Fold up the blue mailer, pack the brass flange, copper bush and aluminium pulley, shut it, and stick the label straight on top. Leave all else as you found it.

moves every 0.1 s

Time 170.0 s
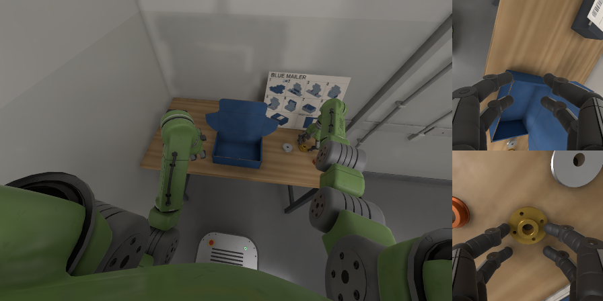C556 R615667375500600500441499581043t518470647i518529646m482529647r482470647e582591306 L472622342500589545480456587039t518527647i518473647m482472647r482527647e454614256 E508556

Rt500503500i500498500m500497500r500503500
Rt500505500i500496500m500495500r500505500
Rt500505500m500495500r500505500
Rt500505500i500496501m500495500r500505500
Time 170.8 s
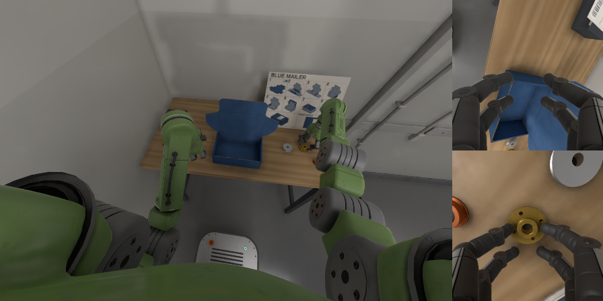C556 R614667375499600501441499581034t518475647i518525647m482519647r482480647e582591305 L472622342500589545480456587039t518527647i518473647m482472647r482527647e454614256 E508556

Rm500495500r500505500
Ri500494500m500495500r500505500
Ri500495500m500495500r500505500
Ri500495500m500495500r500505500
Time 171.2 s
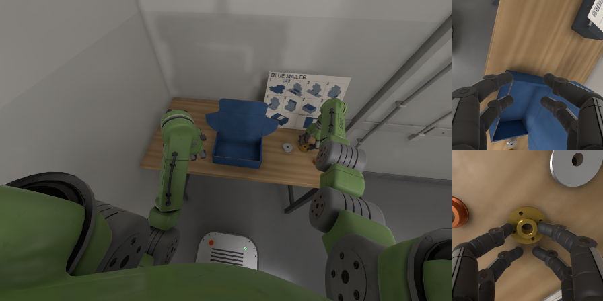C556 R614667375499600501441499581030t518475647i518521647m482514647r482486647e582591305 L472622342500589545480456587039t518527647i518473647m482472647r482527647e454614256 E508556

Ri500499500m500495500r500505500
Rm500495500r500505500
Rm500495500r500505500
Rm500494500r500506500
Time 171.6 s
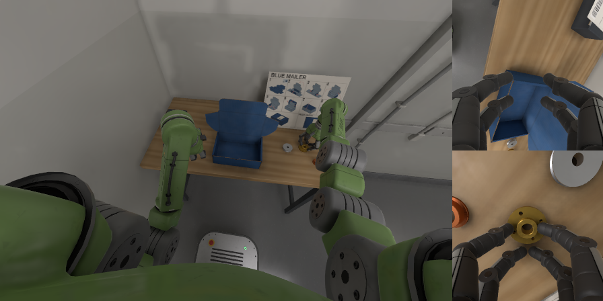C556 R614667375499600501441499581030t518475647i518521647m482508647r482492647e582591305 L472622342500589545480456587039t518527647i518473647m482472647r482527647e454614256 E508556

Rt500504499i500494498m500495498r500505498
Rt500511497i500484495m500487493r500513493
Rt500518494i500475490m500479487r500521487
Rt500519493i500473488m500477486r500523486
Rt500517493i500475489m500476486r500524486
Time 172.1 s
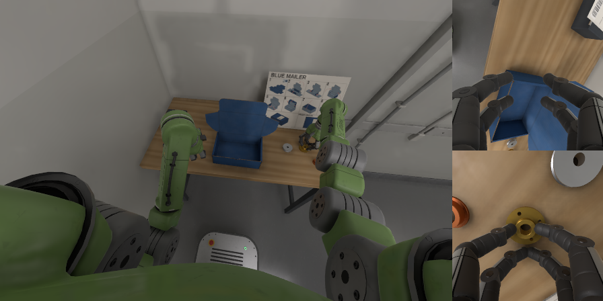C556 R614667375500600500441500581021t518479646i518516646m482505645r482495645e582591305 L472622342500589545480456588039t518527647i518473647m482472647r482527647e454614256 E508556

Rt500517494
hold
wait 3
R499487499
R498470498
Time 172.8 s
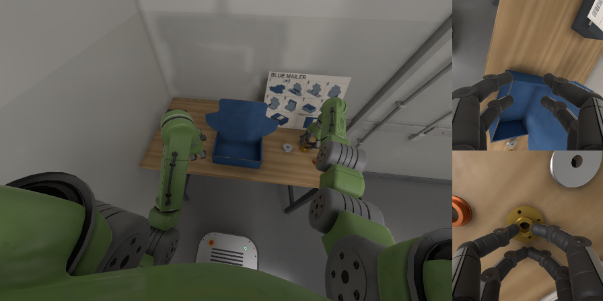C556 R614664375500600500441500581000t518488643i518504641m482505645r482495645e582591305 L472622342500589545480456588039t518527647i518473647m482472647r482527647e454614256 E508556

R494447497
R487436492500501500500t500508497i500490496m500474486r500526486e492488493
R479448487500506500500t500492504i500512507m500502501r500498501
R482476488499506500500t500496504i500507507m500499501r500501501
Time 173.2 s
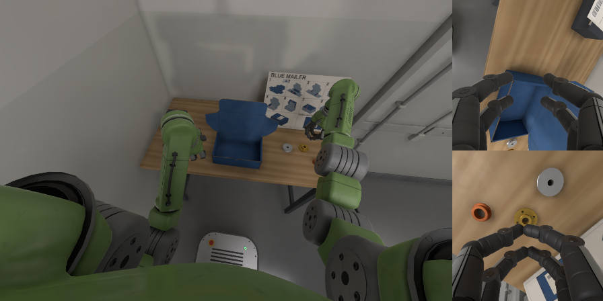C556 R609643372501600502445499583002t518487644i518505643m482506646r482494646e578588301 L472622342500589545480456587039t518527647i518473647m482472647r482527647e454614256 E508556

Rt500498503i500505505
R499500499499501501500t500502501i500498502
Rt500504500i500496500
R500499500t500505500
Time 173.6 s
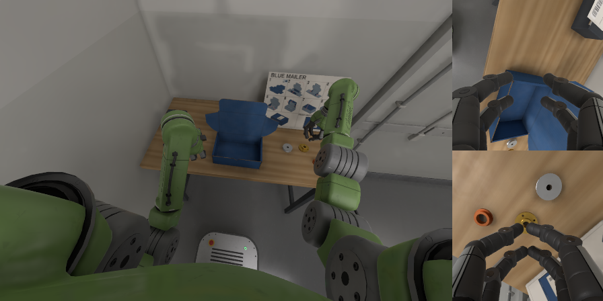C556 R608643371500600500446499584001t518488646i518505647m482507647r482493647e577588300 L472622342500589545480456588039t518527647i518473647m482472647r482527647e454614256 E508556

Rt500505500
Rt500504500
Rt500501500i500503500m500502499r500499499
R501503500t500495500i500509500m500507499r500493499
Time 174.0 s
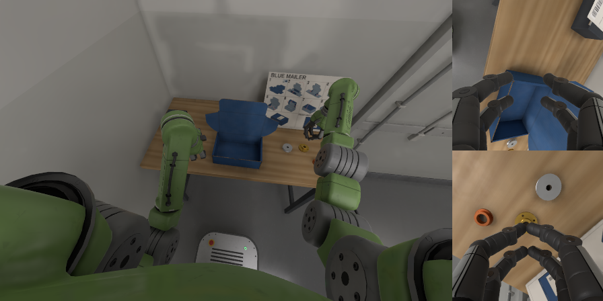C556 R608643371500600501446499584000t518491647i518507647m482507647r482492647e577588300 L472622342500589545480456587039t518527647i518473647m482472647r482527647e454614256 E508556

R503508501500499500500t500489500i500513500m500513500r500488500
R504510501t500484500i500517500m500517500r500483500
R504511502500499500500t500484500i500518500m500518500r500482500
R504511502t500489500
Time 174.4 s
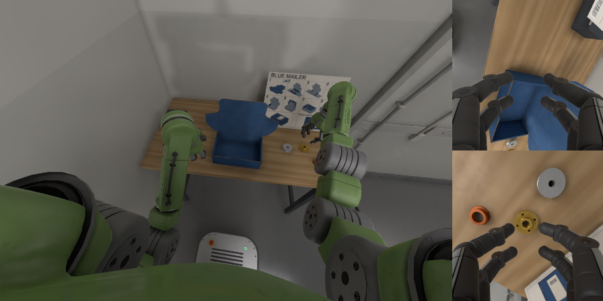C556 R610648372499600500445500583036t518473647i518526647m482526647r482474647e578588301 L472622342500589545480456588039t518527647i518473647m482472647r482527647e454614256 E508556

R504511501500499499500m500507500r500493500
R504510501501498499500
R504510501
R504511502500499500500
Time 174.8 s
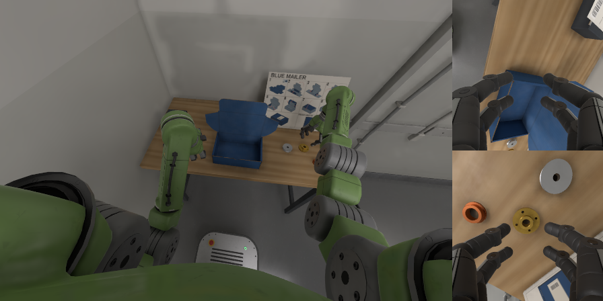C556 R612653373500600500443500582044t518470647i518530647m482530647r482470647e580590303 L472622342500589545480456587039t518527647i518473647m482472647r482527647e454614256 E508556

R504511502500499500500
R504510502500499500500
R503510501
R502507500501499499500
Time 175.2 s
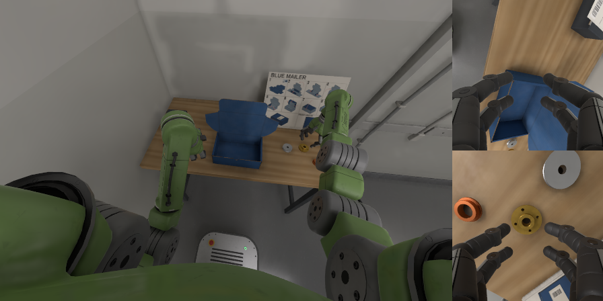C556 R614658375500600500442500582044t518470647i518530647m482530647r482470647e581590304 L472622341500589545480456588039t518527647i518473647m482472647r482527647e454614256 E508556

hold
hold
R499499499500500500500
hold
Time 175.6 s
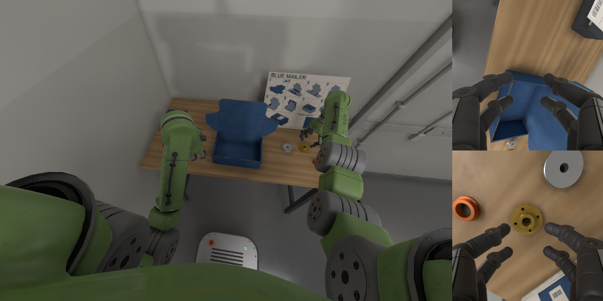C556 R614658375500600500442500581044t518470647i518530647m482530647r482470647e581591304 L472622342500589545480456587039t518527647i518473647m482472647r482527647e454614256 E508556

R499503499e501493502
R500515499
R501524499
R500524499
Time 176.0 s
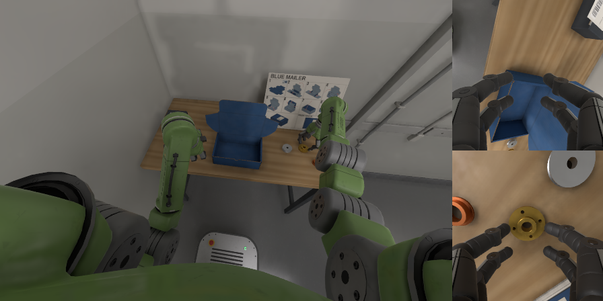C556 R614667375500600500442500581044t518470647i518530647m482530647r482470647e582591305 L472623342500589545480456587039t518527647i518473647m482472647r482527647e454615255 E508556

R500515500
R499506499
hold
hold
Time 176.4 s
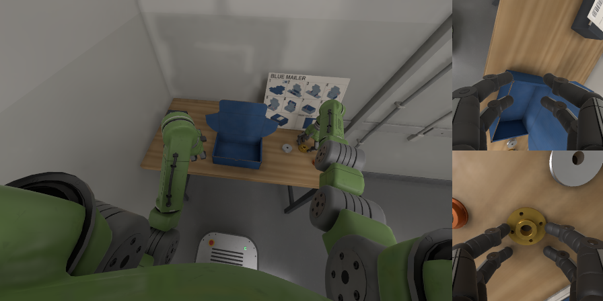C556 R614669375500600500442500581044t518470647i518530647m482530647r482470647e582592306 L472623342500589545480456587039t518527647i518473647m482472647r482527647e454615256 E508556

Rt500504500m500496500r500504500
Rt500505500m500495500r500505500
Rt500505500m500495500r500505500
Rt500505500m500495500r500505500
Rt500505500m500495500r500505500
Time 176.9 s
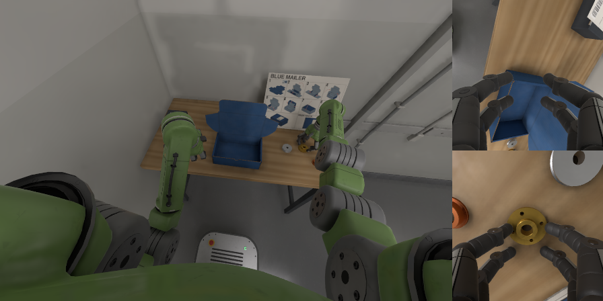C556 R614669375501600500442500581041t518474647i518531647m482525647r482476647e582592306 L472623342500589545480456587039t518527647i518473647m482472647r482527647e454615256 E508556

Rt500501500m500495500r500505500
Rm500495500r500505500
Rm500495500r500505500
Rm500495500r500505500
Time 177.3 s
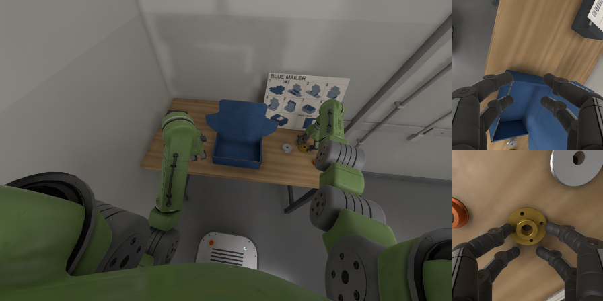C556 R614669375501600500442500581040t518474647i518531647m482519647r482482647e582592306 L472623342500589545480456587039t518527647i518473647m482472647r482527647e454615256 E508556

Rm500495500r500505500
Rm500495500r500505500
Rm500495500r500505500
Rm500495500r500505500
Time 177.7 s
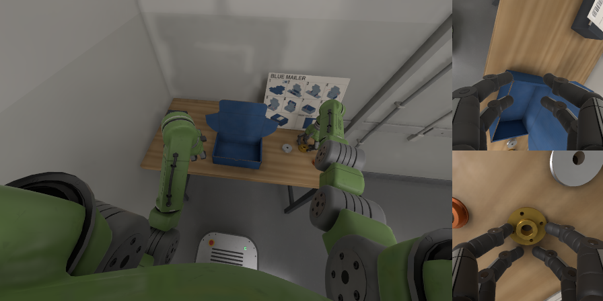C556 R614669375501600500442500581040t518474647i518531647m482513647r482487647e582592306 L472623342500589545480456587039t518527647i518473647m482472647r482527647e454615256 E508556

Rm500495500r500505500
Rm500494500r500505500
Rm500494500r500506500
Rt500506498i500491498m500492496r500508496
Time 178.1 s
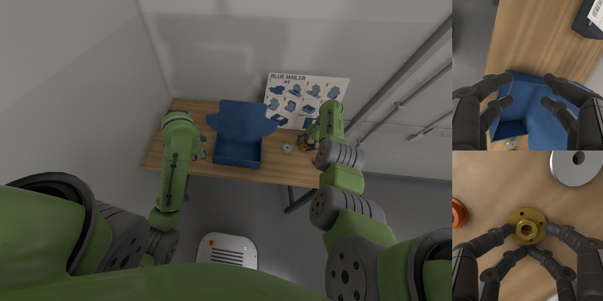C556 R614669375501600500442500581040t518474647i518530647m482507647r482493647e582592306 L472623342500589545480456587039t518527647i518473647m482472647r482527647e454615256 E508556

Rt500515495i500478493m500482489r500518489
Rt500523491i500468488m500472481r500528481
Rt500524491i500468488m500472482r500528482
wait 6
R499499499i500469488m500474484r500526484
R499497498t500518494i500476492m500486491r500514491
Rt500509498i500487498m500506499r500494499
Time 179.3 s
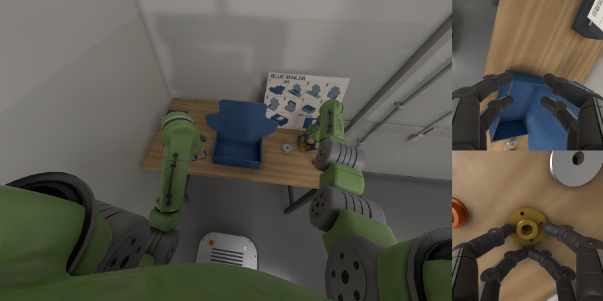C556 R614669375500600500442500581038t518475646i518528646m482505645r482495645e582592306 L472623342500589545480456588039t518527647i518473647m482472647r482527647e454615256 E508556

Rt500503500i500494500m500517501r500483501
Ri500493500
Rt500504499i500492499r500488502
Rt500505499i500492499m500505501
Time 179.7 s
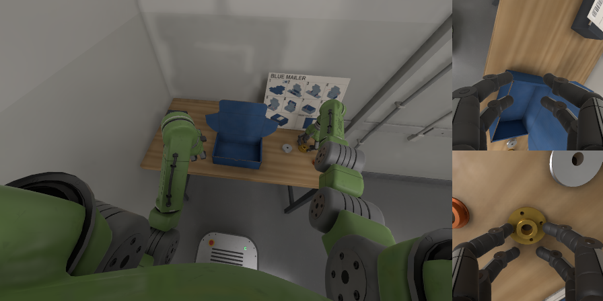C556 R614668375500600500442500581037t518474647i518528647m482520646r482480646e582592305 L472623341500589545480456587039t518527647i518473647m482472647r482527647e454615255 E508556

Rt500504499i500494498m500499500r500500501
Rt500507498i500490497m500493498r500507498
Rt500510497i500485496m500488497r500512497
R499502499t500512496i500483495m500488496r500513496
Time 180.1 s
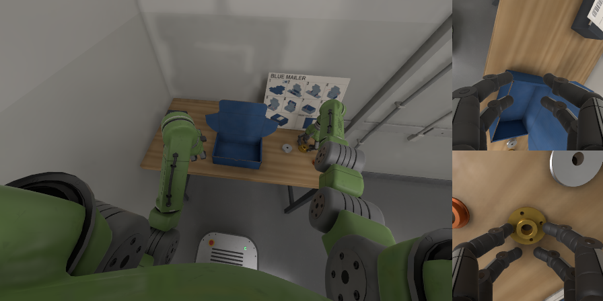C556 R614668375500600500442500581037t518474647i518528647m482513644r482486644e582592305 L472623341500589545480456588039t518527647i518473647m482472647r482527647e454615255 E508556

R499504499t500511497i500484496m500493498r500507498
R499505498t500509497i500487496m500500501r500499500
Rt500507498i500490498m500505502r500495502
Rt500506498i500492498m500506502r500493502
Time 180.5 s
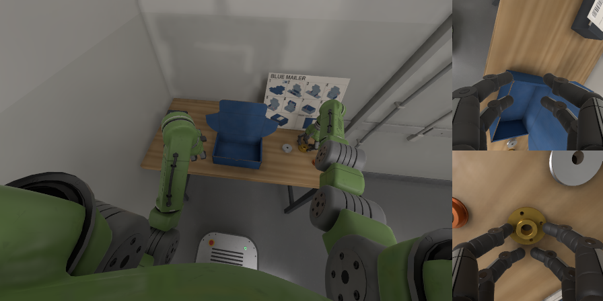C556 R615669375500600501442500581038t518474647i518528647m482512644r482488644e582592306 L472623342500589545480456587039t518527647i518473647m482472647r482527647e454615256 E508556

Rt500512496i500483495m500497498r500503498
Rt500521493i500472490m500483492r500517492
Rt500528489i500462483m500474486r500526486
Rm500480489r500520489
hold
Rr500517491
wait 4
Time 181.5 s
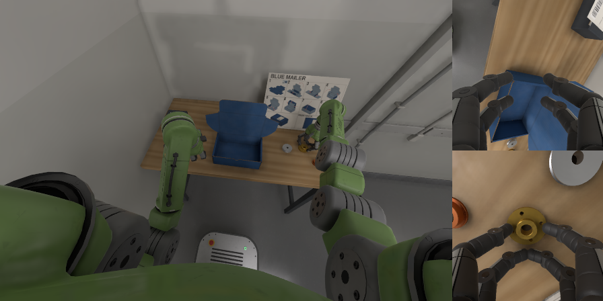C556 R615669375500600501442500581037t518474647i518527647m482505641r482495641e582592306 L472623342500589545480456587039t518527647i518473647m482472647r482527647e454615256 E508556

R499500497t500525490i500465485m500486493r500514493
R499496497t500514495i500479493m500501500r500499500
R500495498t500501499i500496499m500518505r500482505
Rt500496500i500503500m500524505r500476505
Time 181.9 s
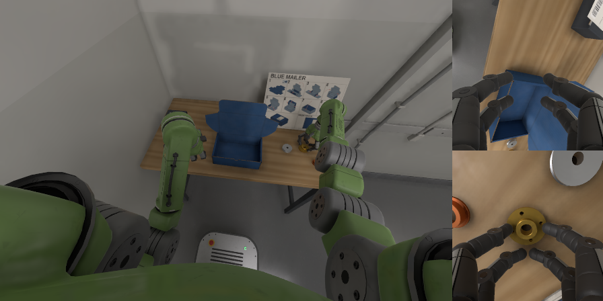C556 R614668374500600500442500581038t518473646i518527647m482514644r482486644e582592305 L472623341500589545480456588039t518527647i518473647m482472647r482527647e453615255 E508556

Rt500496500
hold
hold
hold
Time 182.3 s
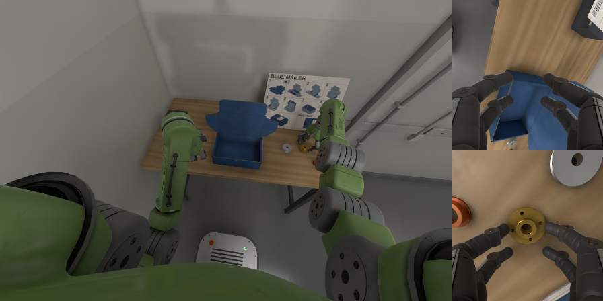C556 R615668375500600500442500581044t518470646i518530647m482529646r482471646e582592305 L472623342500589545480456587039t518527647i518473647m482472647r482527647e454615256 E508556

hold
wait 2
Rt500502500i500497500m500498500r500502500
Rt500505500i500495500m500496500r500504500
Ri500495500m500496500
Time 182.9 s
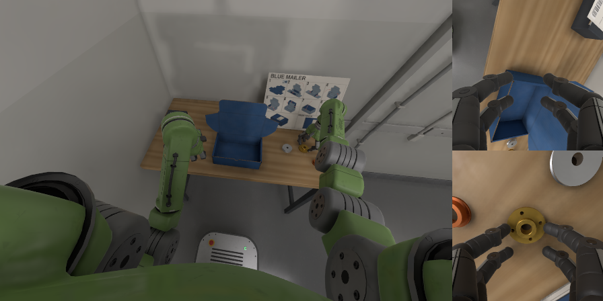C556 R615668375500600500442500581040t518472646i518528647m482528646r482472646e582592305 L472623341500589545480456587039t518527647i518473647m482472647r482527647e454615255 E508556

Rt500505500i500495500m500496500r500504500
Rt500504500m500496500r500504500
Rt500506498i500490497m500491498r500509498
Rt500501500i500499500m500499500r500501500
